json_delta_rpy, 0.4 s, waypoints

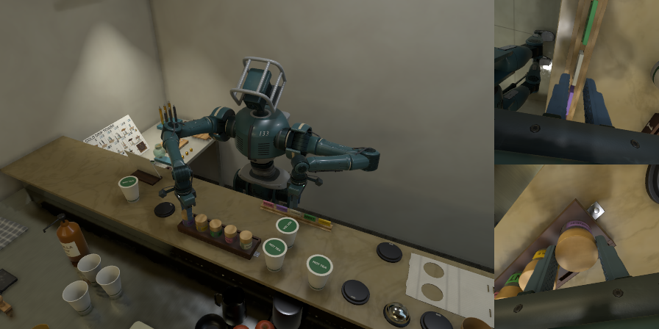R 560 -94 89, 2 -1 -100, -51 -86 0, 48. L 295 298 87, -1 0 -100, 100 0 -1, 19. Base. Camera 1340 615 1063, -72 -38 -58, -46 89 -2

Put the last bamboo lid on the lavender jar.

{"right": {"position": {"x": 0.0, "y": 0.0, "z": -6.0}, "rotation": {"roll": 0.6, "pitch": 1.5, "yaw": 0.0}, "grip": 0.35}, "left": {"position": {"x": 0.5, "y": -0.6, "z": -0.5}, "rotation": {"roll": 0.1, "pitch": 0.3, "yaw": -0.7}}, "base": {"forward": 0.2, "left": 0.1, "turn_left": 0.0}}
